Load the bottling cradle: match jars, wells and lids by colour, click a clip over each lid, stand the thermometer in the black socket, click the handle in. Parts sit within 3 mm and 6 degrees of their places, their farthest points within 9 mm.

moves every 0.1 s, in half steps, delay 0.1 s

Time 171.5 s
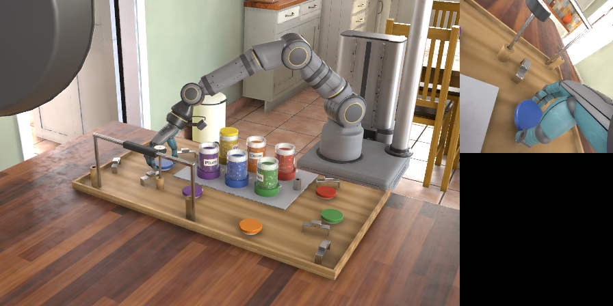C525 R454669599500600501413500451049t513506605i520568605m505568605e547592626

Rt501518498i499491499m500492498
R500496500t501519498i499489499m500490498
R501478499
R503454497500498500500
R513422493500496500500
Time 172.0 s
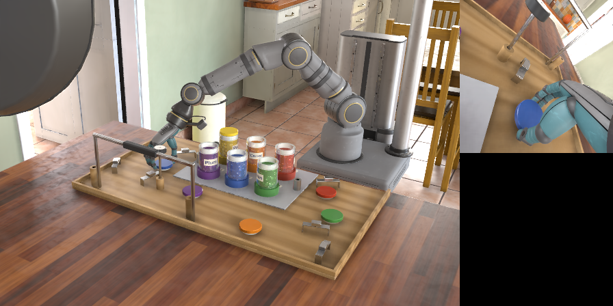C525 R454669599500600500413500451047t513508605i520567605m505568605e547592626

R526400490500494500500
R548390478500492500500
R569394469500490500500
R591414460500490500500
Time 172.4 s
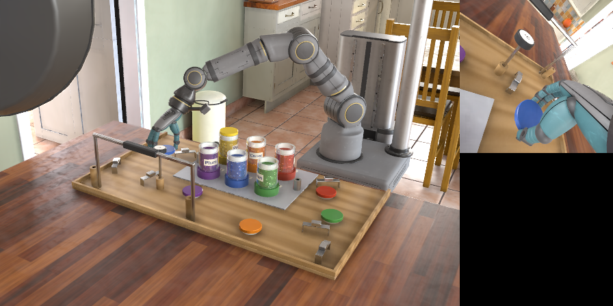C525 R457655597500600500414500448047t513508605i520567605m505568605e553587626

R605434452500490500500
R617458447499490499500
R623474444499490499500
R624488443500490497500
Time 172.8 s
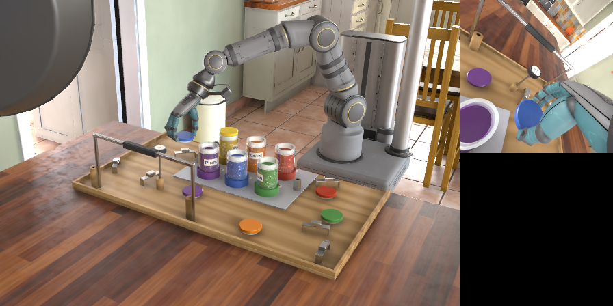C525 R473643590499600500417500444047t512508605i520567605m505568605e567579628

R624494443501490499500
R623500444501490499500
R620506447500492500500
R598514456500492500500
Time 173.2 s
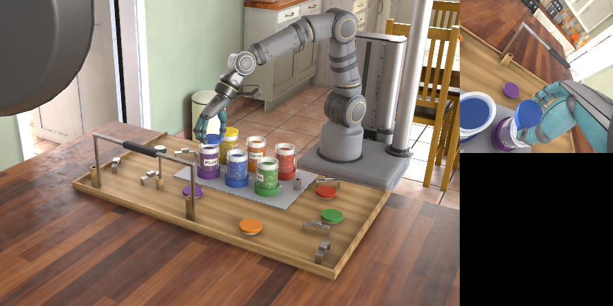C525 R493641581500600500420500439047t512508605i520567605m505568605e580574632

R575518466
R543516479
hold
hold
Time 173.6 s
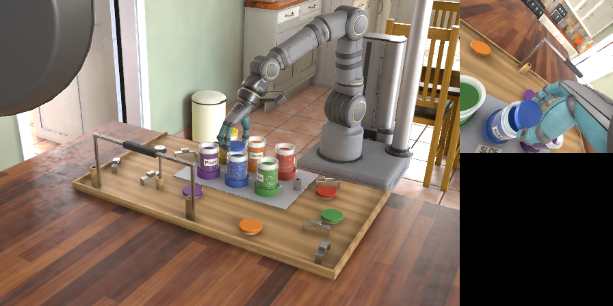C525 R506644575499600500422500437047t512508605i520567605m505568605e587573636

hold
hold
R497500500499500496500
R496502498496500493500
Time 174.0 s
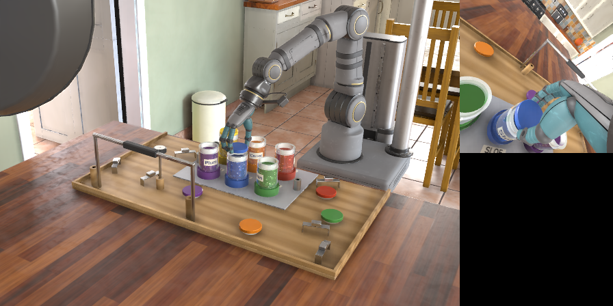C525 R507644575500600500423500437047t512508605i520567605m505568605e587573636

R496508498
R497512500
R499516499
R500516500
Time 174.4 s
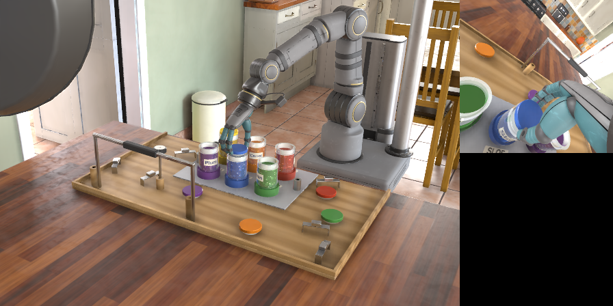C525 R507645575503600499423501437047t512508605i520567605m505568605e586573636

R499514499
hold
hold
hold
R500502500t501510499i500495499m500495499
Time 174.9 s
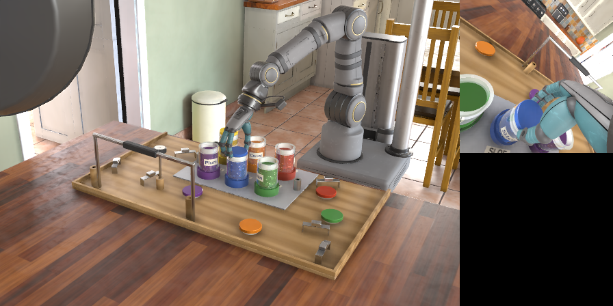C525 R507647575503600498423501437047t512508605i520567605m505568605e585573635

R500500500t500501500i500499500m500499500
Rt500499500i500501500m500501500
Rt500499500i500502500m500502500
Rt500499500i500502500m500502500
R499496499t500498500i500503500m500503500
R499478496t500493500i500509500m500508500
R501458483t500494500m500508500
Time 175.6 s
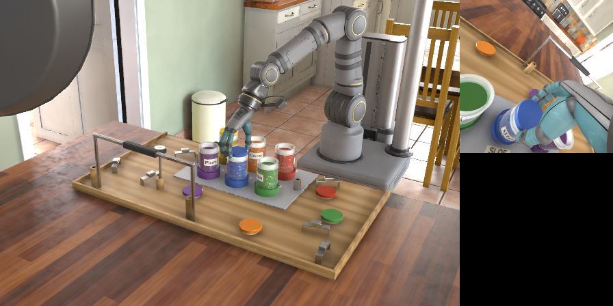C525 R507647575503600499423501437054t512505605i521571605m505571605e585573635

R506454448
R509466410501500501500t500499500
R513494379
R515518363
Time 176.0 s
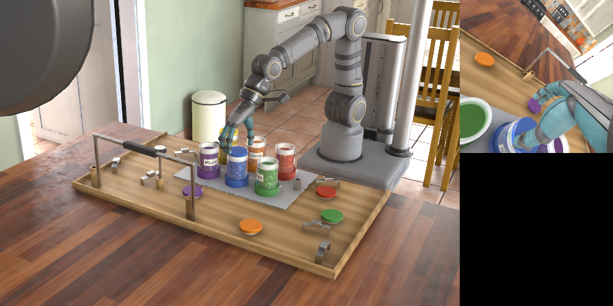C525 R508641566502600499423501437066t512500605i521578605m505578605e585573634

R517536359500500503500
R518546361
R518552363500500503500
R518558366
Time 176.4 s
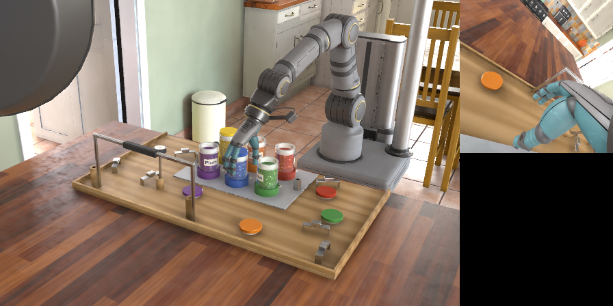C525 R511646544502600500423501437066t512500605i521578605m505578605e578576623

R517564370500500503500
R515570380
R511570406
R508564435
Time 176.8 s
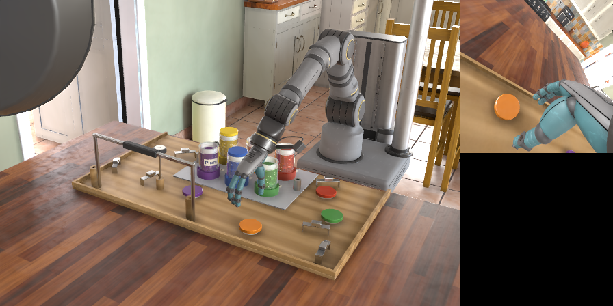C525 R514656524501600500422501437066t512500605i521578605m505578605e572584607

R503544465
hold
hold
hold
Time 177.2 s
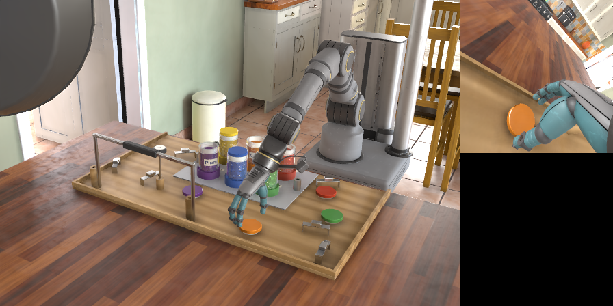C525 R514663517500600500423500437066t512500605i521578605m505578605e571590600

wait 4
R498500504
hold
hold
R499498501
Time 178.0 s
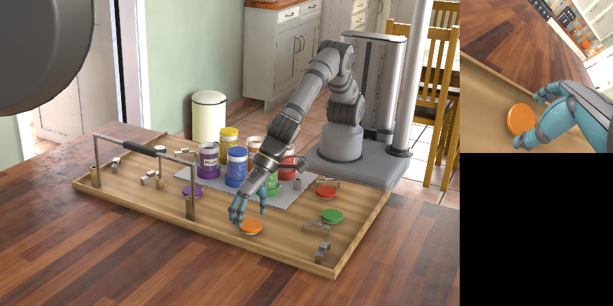C525 R514663518500600500423500437066t512500605i521578605m505578605e571590600

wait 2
R500512500
R500526500t500502500i499497500m500497500
R500534500i499499500m500498500
R500532500t501508500i499496500m500496500
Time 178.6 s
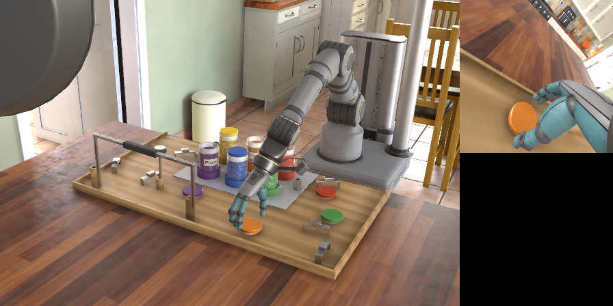C525 R514665518500600500423500437064t512501605i520577605m505577605e571590599

R500522500t500501500i500499500m500499500
Rt500506500i500496500m500496500
Rt500499500i500501500m500501500
Rt500501500i500498500m500498500
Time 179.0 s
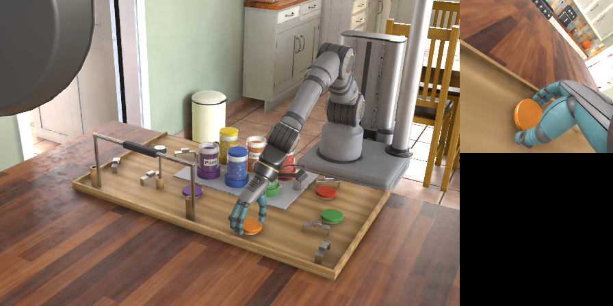C525 R514669518500600500423500437056t513506605i520574605m505574605e571591598

Rt500503500i500495500m500495500
Ri500495500m500495500
Rt500503500i500495500m500495500
Rt500499500i500499500m500495500
Rm501500500
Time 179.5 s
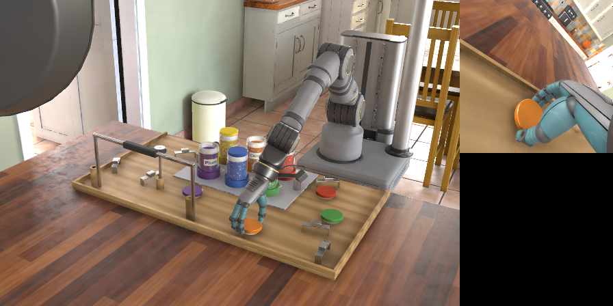C525 R514669518500600500423500437050t513507605i520570605m505569605e571591598

Rt500508500i500497500m500498500
Rt501516499i500494500m500495499
R499496501t501519497i500491499m499492498
R497476503t501517498
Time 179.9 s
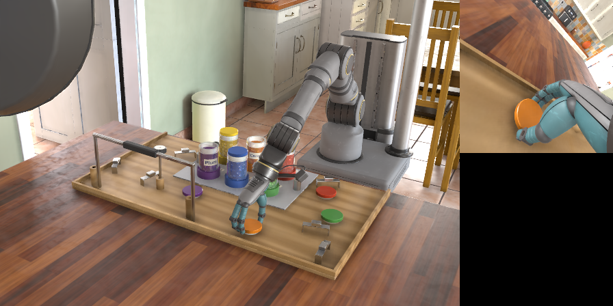C525 R514669518500600500423500437047t513509605i520569606m505569605e571591598

R493452510t501518497i499489499m500490498
R482422528
R470402550
R457400575
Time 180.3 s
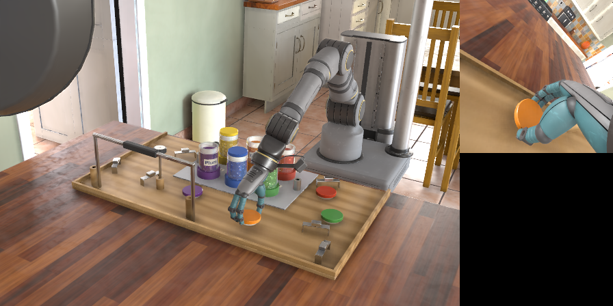C525 R513661520500600500422500437047t513509605i520568605m505568605e571589601

R451408597
R450424614
R454438624
R464450632
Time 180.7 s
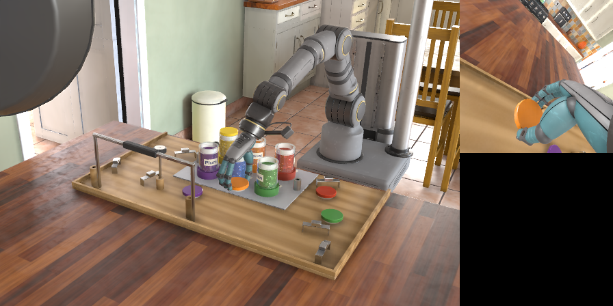C525 R507648532500600499423500437047t513509604i520568605m505568605e571582612

R475458638
R489464641
R504470643
R521476641
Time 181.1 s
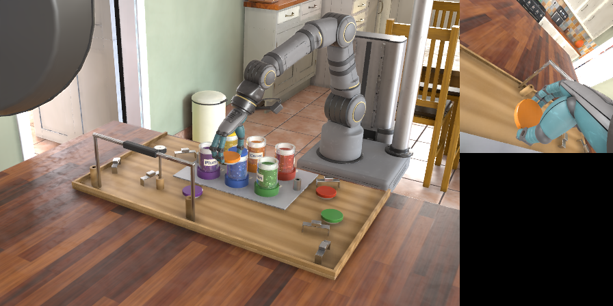C525 R502641554500600499423500437046t513509604i520568605m505568605e576576625

R535480639
R550486634
R561492631
R572506622
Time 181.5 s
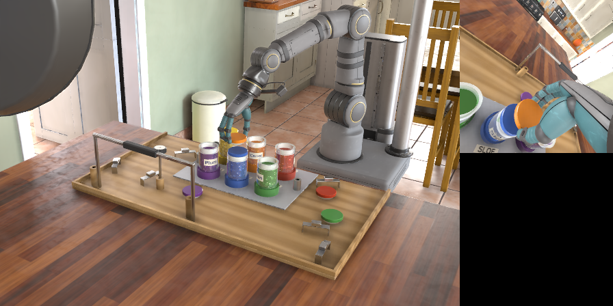C525 R507637579500600499423499437046t513509604i520568605m505568605e588573637

R576520612
R565534585
R547542557
R524536529
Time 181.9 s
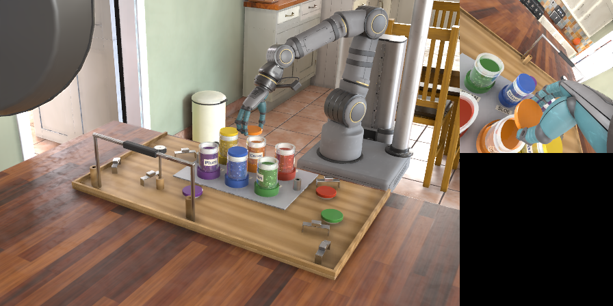C525 R519640596499600499423499437046t513509604i520568605m505568605e604575649

R511522512
hold
R500502500501500499500
hold
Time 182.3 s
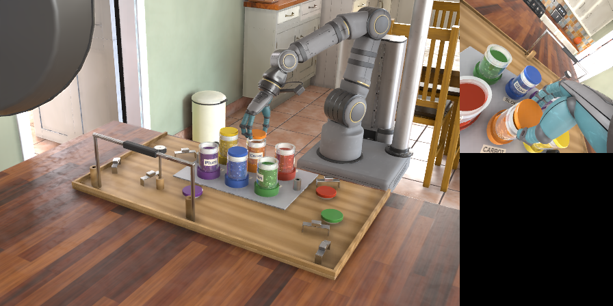C525 R521644598500600500423500437046t513509604i520568605m505568605e607576651

hold
R497500500
R496502498497500497500
R496506498
R497512500
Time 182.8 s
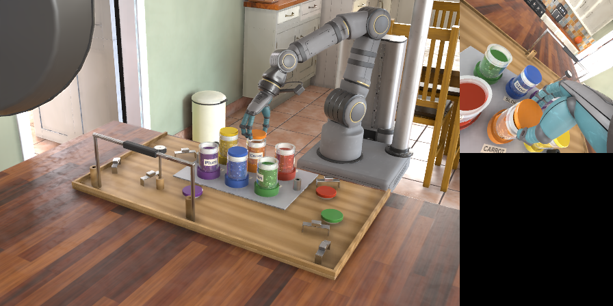C525 R521644598501600499423500437046t513509604i520568605m505568605e607576651

R499516499
R499518499
R499514499
hold
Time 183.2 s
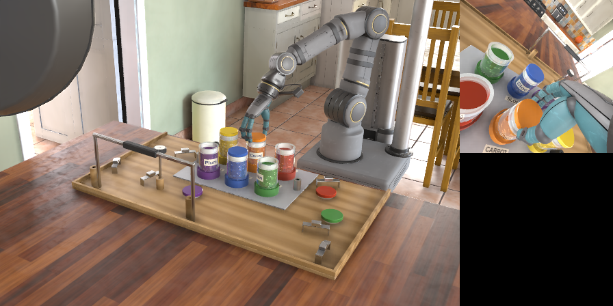C525 R521647598502600499423500437046t513509604i520568605m505568605e605576651

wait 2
Rt501510499i499495499m500495499
R499500499t500499500i500499500m500499500
Ri500501500m500501500
Rt500499500i500502500m500502500
Rt500499500i500503500m500503500
R499496499t500498500i500503500m500503500
R504482496500494500500t500493500i500508500m500509500
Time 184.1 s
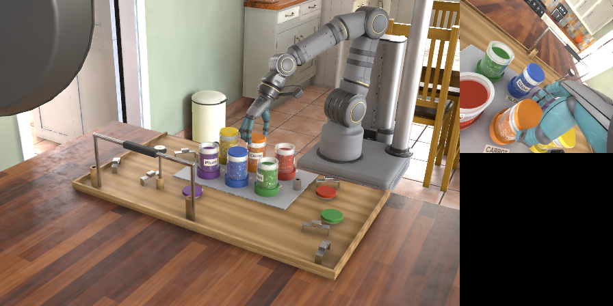C525 R521647598502600499423500437051t513506604i520570605m505570605e605575651

R510466491500488500500t500494500
R524460478500474500500
R537466466500462500500
R548476458500452500500
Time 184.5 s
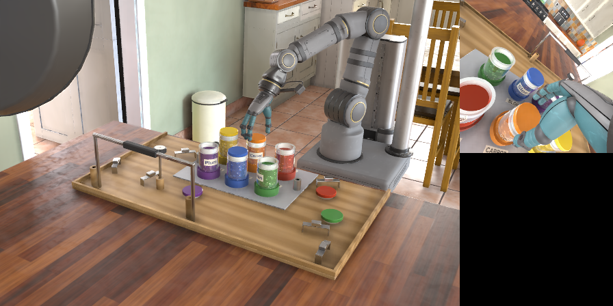C525 R522644598502600499425500434064t513501605i520578605m505578605e606576652

R553484454500448500500e495504518
R554490453500446500500e489502515
R556494451500446500500
R557498450500446500500
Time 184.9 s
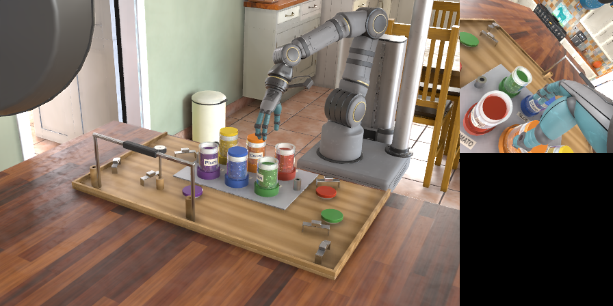C525 R530640590501600500447500415066t513500604i520578605m505579605e606577655

R556500451500448500500
R556502451500448500500
R556504451500448500500
R556506451499446499500
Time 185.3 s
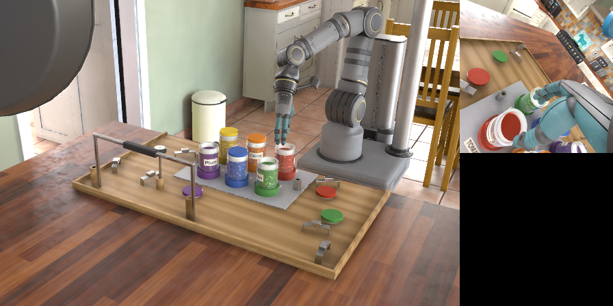C525 R539640584501600500470500405066t513500604i520578605m505579605e602577657

R556508451499446499500
R554512453499448499500
R554516453500448500500
R554520453500448500500
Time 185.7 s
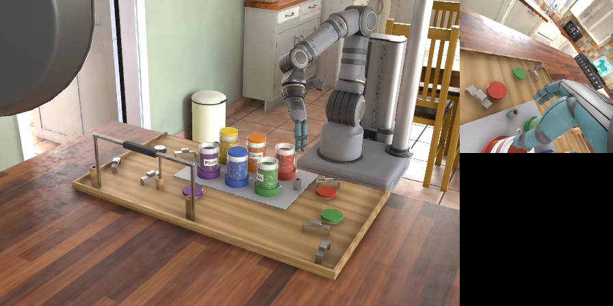C525 R549641575501600500503500400066t513500604i520578605m505579605e597575656

R553524454499446501500
R550530457499446501500
R547538459500448500500
R543544463500448500500
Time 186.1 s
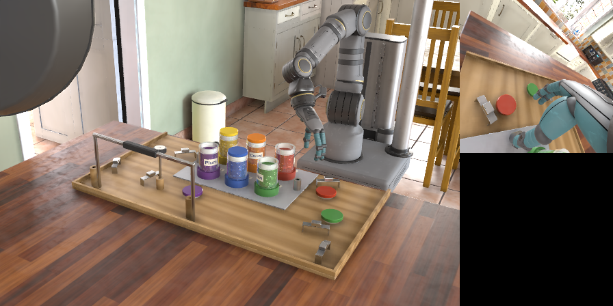C525 R558644568500600500532500405066t513500604i520578605m505579605e592574650

R537552466500448500500
R529560473499448499500
R524564478499448499500
R515566486500454500500
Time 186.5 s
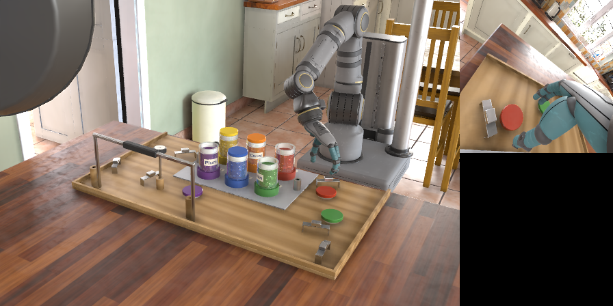C525 R564652562500600501558501418066t513500604i520578605m505579605e588573639

R510562491500462500500
R504544496500476500500
hold
hold
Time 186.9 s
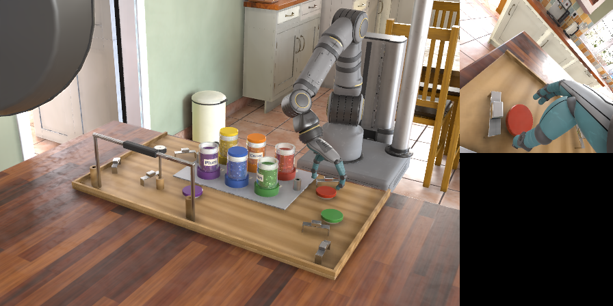C525 R566661560500600501573501432066t513500604i520578605m505579605e585574628

hold
hold
R500514500500500500500
R499526499t500503500i500497500m500497500
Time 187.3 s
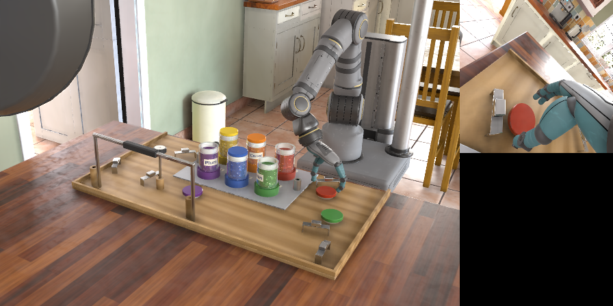C525 R566663560500600500576500435066t513500604i520578605m505579605e585574627

R499534499t500505500i500498500
R497532500t500502500i500498500
R499522501t500505500i500497500m500497500
Rt499500500i500499500m500499500
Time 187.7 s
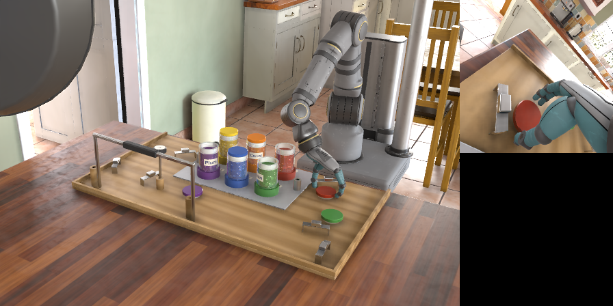C525 R566668560500600500576500435060t513503604i520576605m505576605e584575625

Rt500499500
Rt500503500i500497500m500497500
Rt500505500i500495500m500495500
Ri500495500m500495500
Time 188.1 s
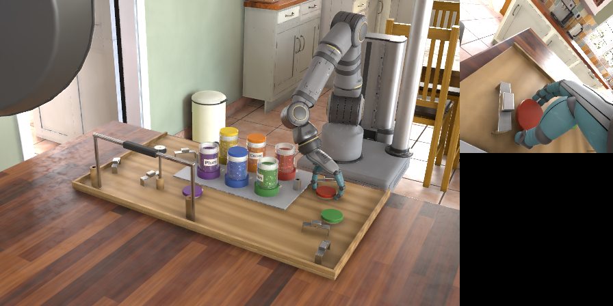C525 R566669560500600500576500435056t513505604i520573605m505573605e584575624

Rt500505500i500495500m500495500
Rt500499500i500495500m500495500
Rt500501500i500499500m500500501
Rt500509500i499498500m500498500
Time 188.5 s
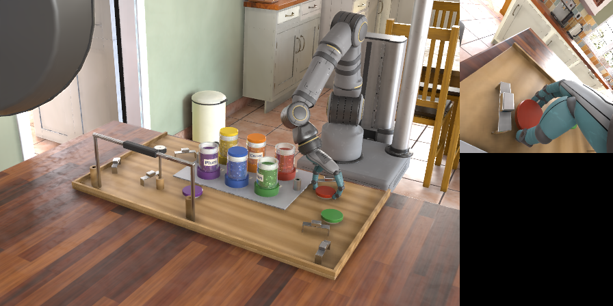C525 R566669560500600500576500435049t513507605i520569605m505569605e584575624

Rt501517499i499495500m500495499
R499496499t501520497i499492499m500492498
R497480500500506500500t501518498
R496462501500514500500t501518497i499489499m500490498
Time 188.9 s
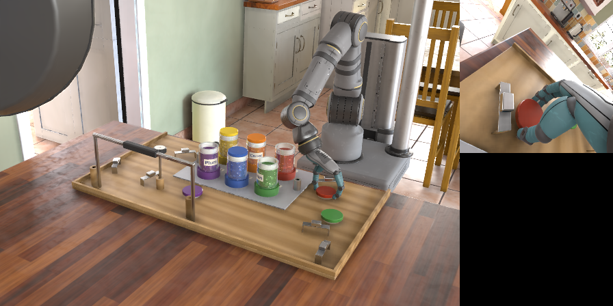C525 R566669560500600500576500435047t513510605i520569605m505569605e584575624

R493442507500526500500
R487432512500536500500
R481428520500542500500
R474430524500546500500
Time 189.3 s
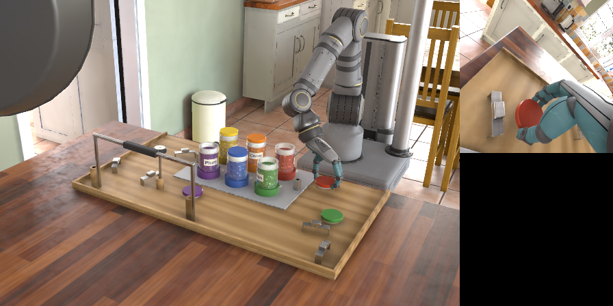C525 R565660562500600500566501425047t513509604i520568605m505569605e586574631

R466436531500548500500
R463442537500548500500
R457450542500548500500
R453456546500548500500
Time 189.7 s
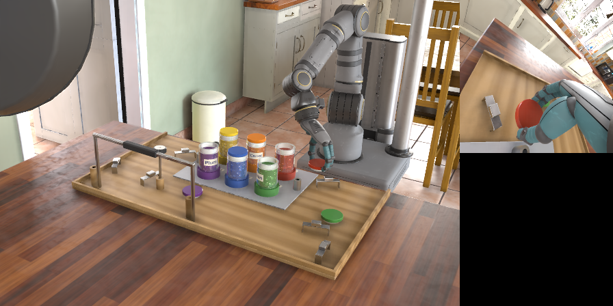C525 R560650567500600500544500410047t513509604i520568605m505569605e590573644

R450462549500548500500
R448466550500546500500
R447470552500546500500
R447474552500546500500
